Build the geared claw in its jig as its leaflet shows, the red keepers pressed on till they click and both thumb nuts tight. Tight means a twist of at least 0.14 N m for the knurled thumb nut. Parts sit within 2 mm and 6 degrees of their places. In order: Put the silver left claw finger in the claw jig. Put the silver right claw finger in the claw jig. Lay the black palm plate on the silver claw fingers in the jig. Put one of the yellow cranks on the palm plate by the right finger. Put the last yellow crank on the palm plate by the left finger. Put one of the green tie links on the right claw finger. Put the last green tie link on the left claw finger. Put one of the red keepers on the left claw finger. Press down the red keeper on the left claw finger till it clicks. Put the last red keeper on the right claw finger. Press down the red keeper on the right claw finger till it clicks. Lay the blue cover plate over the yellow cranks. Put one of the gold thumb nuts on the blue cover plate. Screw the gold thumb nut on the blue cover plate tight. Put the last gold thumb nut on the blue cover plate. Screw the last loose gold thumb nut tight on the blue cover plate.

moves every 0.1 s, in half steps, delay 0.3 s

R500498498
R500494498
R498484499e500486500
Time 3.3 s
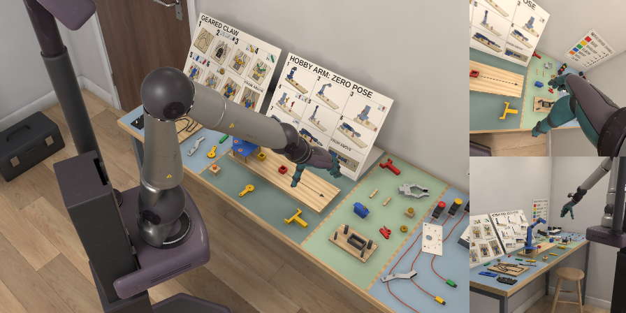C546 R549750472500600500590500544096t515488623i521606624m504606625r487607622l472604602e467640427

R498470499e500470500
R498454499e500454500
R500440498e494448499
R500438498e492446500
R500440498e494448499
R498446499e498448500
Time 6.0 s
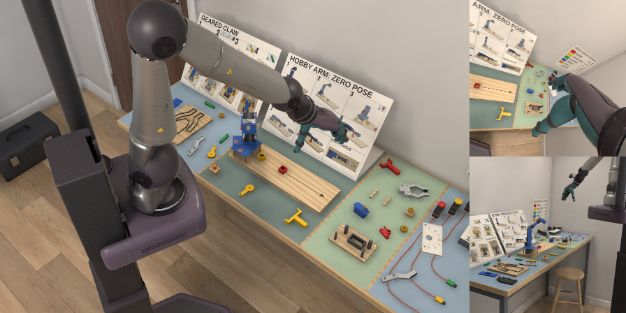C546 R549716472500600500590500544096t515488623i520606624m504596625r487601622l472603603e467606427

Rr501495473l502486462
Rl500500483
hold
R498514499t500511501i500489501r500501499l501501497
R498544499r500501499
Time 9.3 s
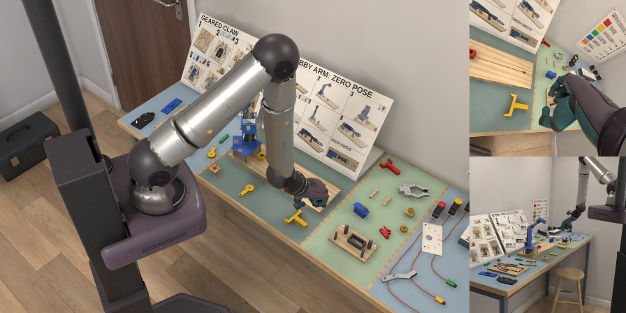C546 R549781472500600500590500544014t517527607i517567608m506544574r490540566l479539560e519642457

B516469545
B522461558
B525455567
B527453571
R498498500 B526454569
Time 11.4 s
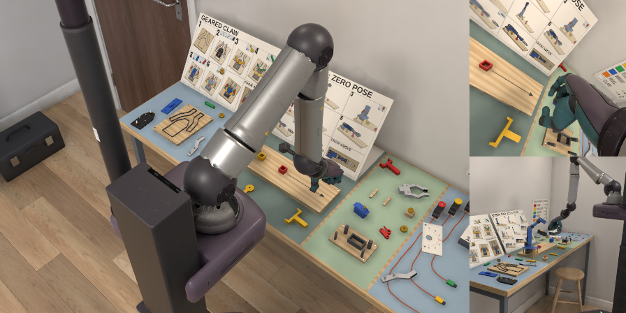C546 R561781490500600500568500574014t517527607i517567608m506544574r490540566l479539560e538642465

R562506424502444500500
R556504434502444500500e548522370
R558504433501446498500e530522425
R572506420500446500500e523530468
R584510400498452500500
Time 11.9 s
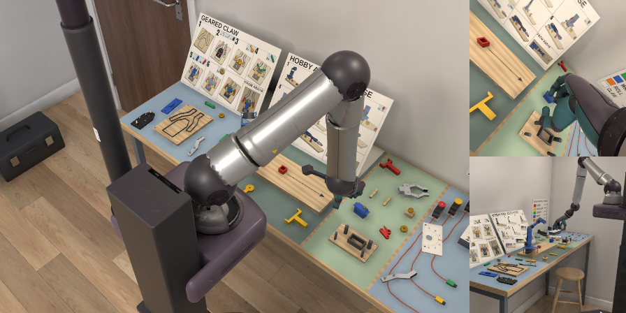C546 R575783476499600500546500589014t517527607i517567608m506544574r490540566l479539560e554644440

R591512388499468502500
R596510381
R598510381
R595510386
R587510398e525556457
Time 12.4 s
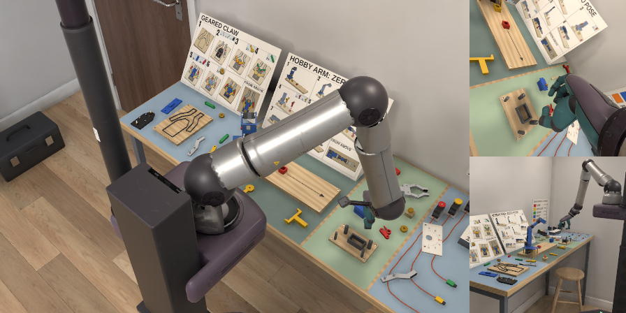C546 R592784458500600500512500599014t517527607i517567608m506544574r490540566l479539560e560651430

R572508413e520550461
R555504436e515542468
R535502455e510528479
R517500477
hold
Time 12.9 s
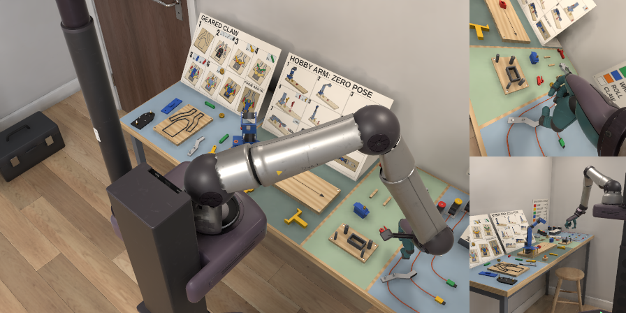C546 R612787436499600500510500600014t517527607i517567608m506544574r490540566l479539560e566663422

hold
R498498500
hold
hold
hold
R497498503
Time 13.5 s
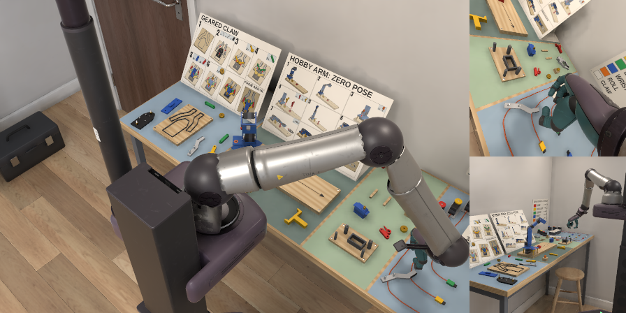C546 R617787430500600500510500599014t517527607i517567608m506544574r490540566l479539560e567666419

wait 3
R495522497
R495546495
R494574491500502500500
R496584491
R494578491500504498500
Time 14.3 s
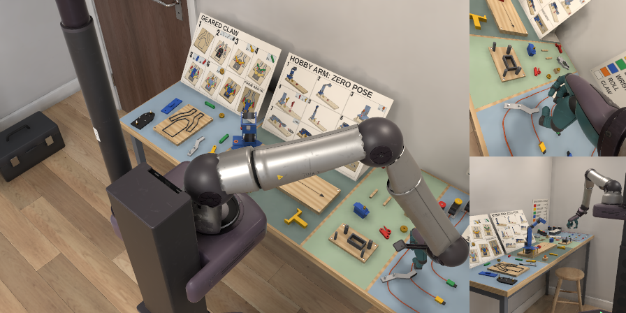C546 R617789430500600500510500600014t517527607i517567608m506544574r490540566l479539560e567666419

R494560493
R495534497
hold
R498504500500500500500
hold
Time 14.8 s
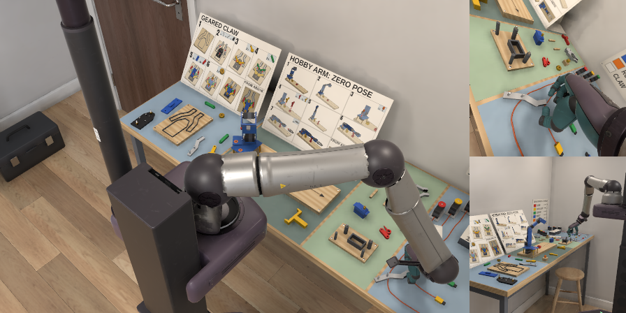C546 R616804429500600500512500599014t517527607i517567608m506544574r490540566l479539560e570680417

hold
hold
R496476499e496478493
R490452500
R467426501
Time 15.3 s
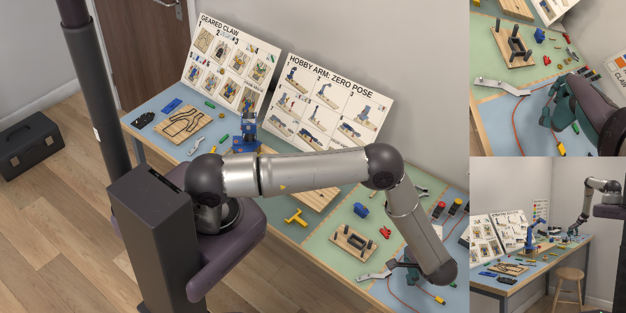C546 R616806429500600500512500599014t517527607i517567608m506544574r490540566l479539560e570682417

R439416504
R421424504
R419438504
R431460504
R447472502
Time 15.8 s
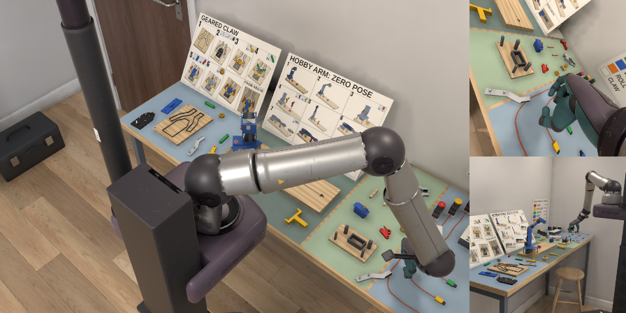C546 R611794429500600500512500599014t517527607i517567608m506544574r490540566l479539560e568670417

R467484501
hold
hold
hold
hold
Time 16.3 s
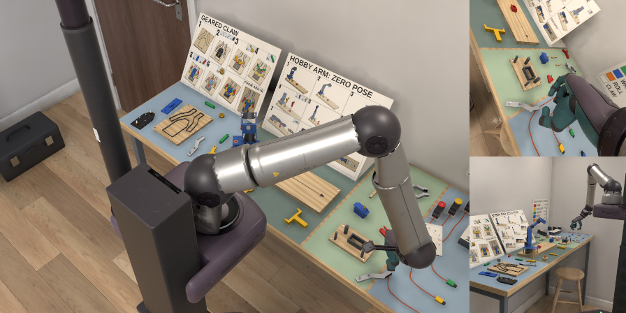C546 R599787429500600500512500599014t517527607i517567608m506544574r490540566l479539560e563657417

hold
R496522501
R498548500
R498576499e523562482
R498586499
R498578499
R496562499
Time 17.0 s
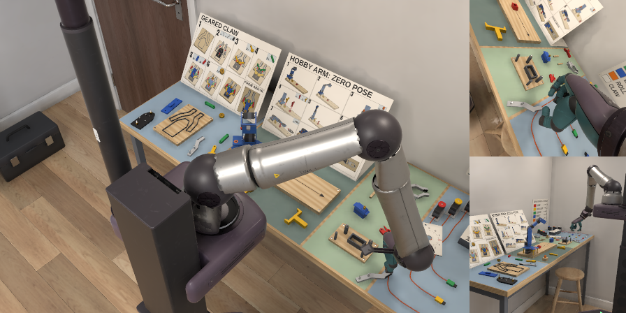C546 R599791429500600500512500599014t517527607i517567608m506544574r490540566l479539560e565659417

R498534500
R496516501
hold
hold
hold
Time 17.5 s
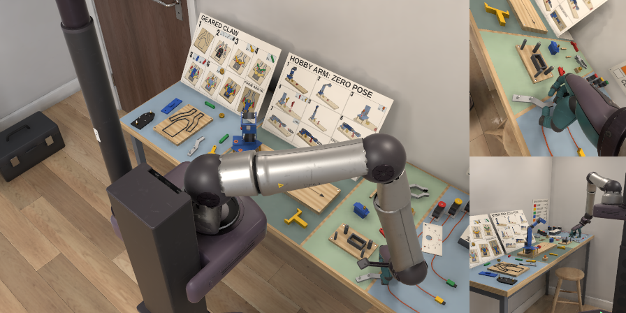C546 R599805429499600500512500599014t517527607i517567608m506544574r490540566l479539560e569672414

R498510499
R498522500
R498532500500502500500
R498530500
R498524499
R500518498
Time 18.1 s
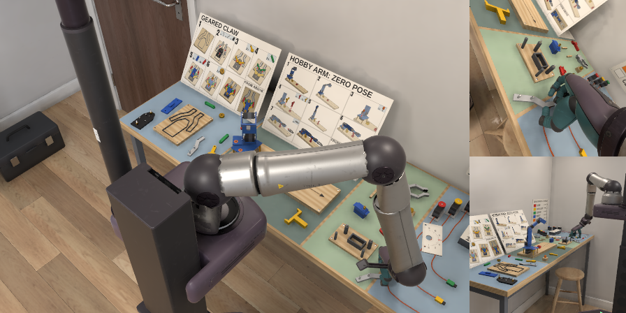C546 R598807429500600500512500599014t517527607i517567608m506544574r490540566l479539560e569674414

R498514499
R498512500
hold
hold
hold
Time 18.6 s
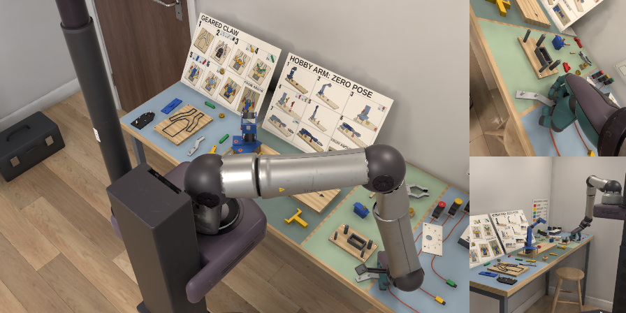C546 R599813429500600500512500599014t517527607i517567608m506544574r490540566l479539560e570679413

R498500500
R498498500
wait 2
Rt501505500i500496501
hold
Ri500495500
Rt500502500i501495500
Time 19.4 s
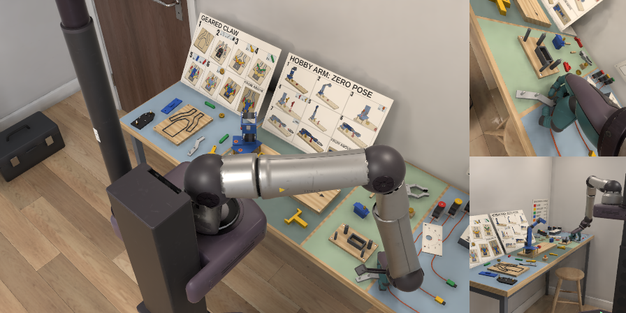C546 R599813429500600500513500599014t517527607i517567607m506544574r490540566l479539560e570680413

Ri501495500
Rt500502500i501495500
Rt500503500i501495500
Rt500499499i500499499
Rt500501498i500498498m500500499r500500499l500500499
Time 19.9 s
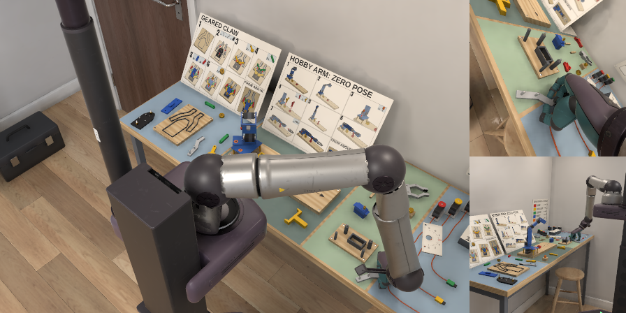C546 R599813429500600500513500599005t518532607i518560608m506544574r490540566l479539560e570680413

Rt500504497i500496497m500500497r500500497l501500497
R498498499
Ri501496499m500500497r500500497
Rm500500497r500500497l501500497
R498494500i501495498m500500497
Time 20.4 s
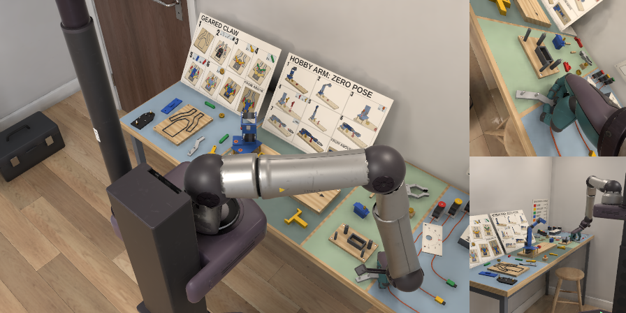C546 R599813429500600500513500599003t518533606i518558607m506544572r490540564l479539558e570680413

R498488500m500500497r500500497
R498478500t500503499m500500497r500500497l500500498
R498470500
R498464500m500500497r500501497l500500498
R496462501e494468499
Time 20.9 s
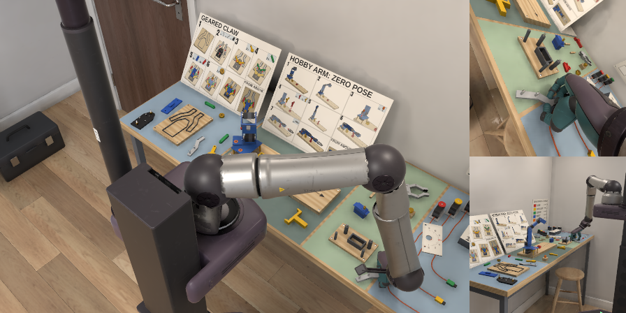C546 R599812429500600500513500599003t518534606i519559608m506544568r490540560l479539555e570679413

R498470500e494472499
Rm500501498r499501499l500501499e497488497
hold
hold
R496476499500504500500r500502499l500501499
